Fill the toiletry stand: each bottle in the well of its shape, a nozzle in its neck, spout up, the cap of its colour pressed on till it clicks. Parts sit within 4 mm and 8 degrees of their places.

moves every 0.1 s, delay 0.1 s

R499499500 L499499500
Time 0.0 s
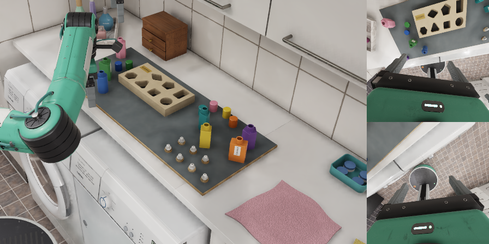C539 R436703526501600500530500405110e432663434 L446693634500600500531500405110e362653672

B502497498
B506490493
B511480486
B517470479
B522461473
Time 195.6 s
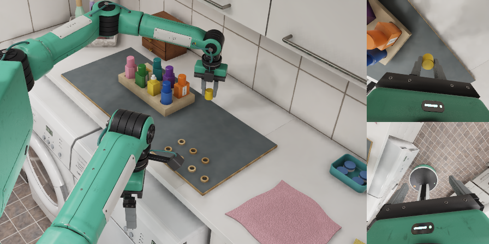C539 R477703422501600500497500400110e443663337 L525751602501600501598499478029e433686616

L455468516499496501500e459492523
L454470516500497501500
L452476517500497501500
L449485519500496501500
L449493520500496501500
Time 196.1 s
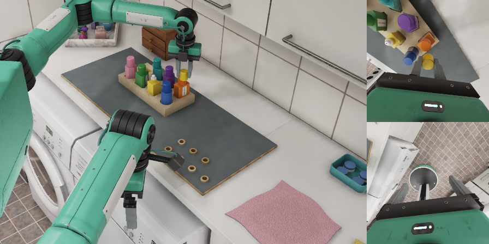C539 R477703422501600500497500400110e443663337 L504739609501600500599499484029e414684625

L451496519500497500500
L456497516500498500500
L463499513500498501500
L474502508500498501500
L485506504
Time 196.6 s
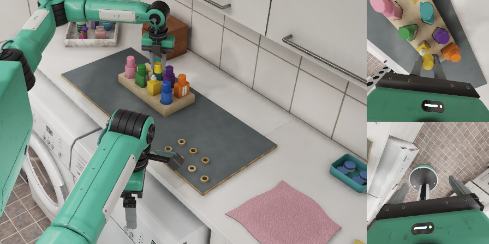C539 R477703422501600500497500400110e443663337 L480738617500600500599500489029e389690631

L492507502
hold
hold
hold
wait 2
L499504498
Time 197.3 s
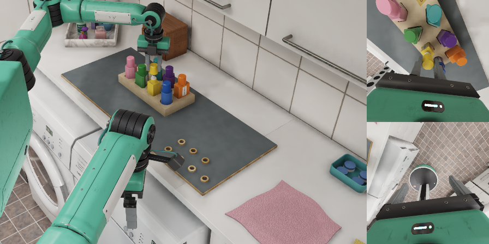C539 R477703422501600500497500400110e443663337 L479740618500600500599500489029e387691631

L499510498
L499512498500500499500
L499511499
L499510499
L499509499
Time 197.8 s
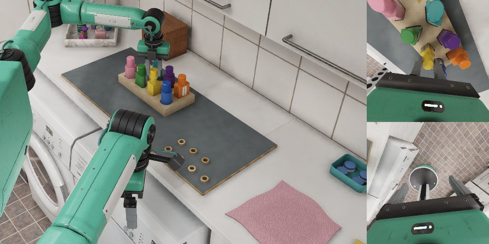C539 R477703422501600500497500400110e443663337 L479746618501600500599499489029e386691631

L499505499
hold
hold
hold
L499504499
L499509499
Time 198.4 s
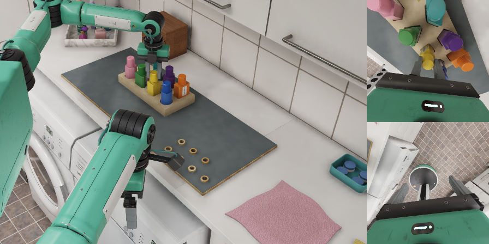C539 R477703422501600500497500400110e443663337 L479748618501600500599499489029e386691631

L499511499
L499510499
L499511499
L499509499
L499502499
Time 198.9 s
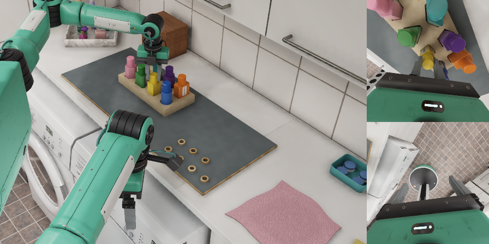C539 R477703422501600500497500400110e443663337 L479750618501600501599499489030e386691631

L500494499
L499492499
hold
hold
hold
